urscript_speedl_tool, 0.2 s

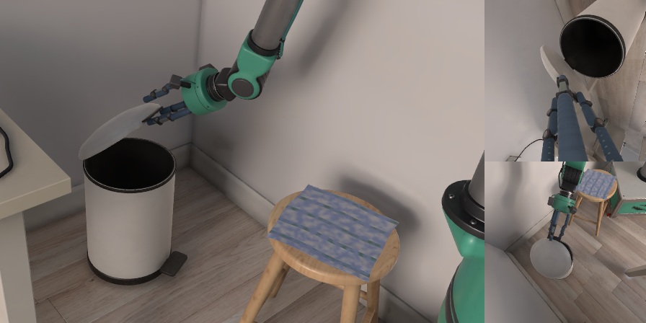R -132 733 1250, -71 59 38, 55 80 -22, 51. Camera 1264, 7 57 82, 99 -12 0

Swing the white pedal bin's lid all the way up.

speedl(in_tool([0.002, -0.203, 0.029, -0.15, 0.23, -0.14]), a=5)
rq_move(154)
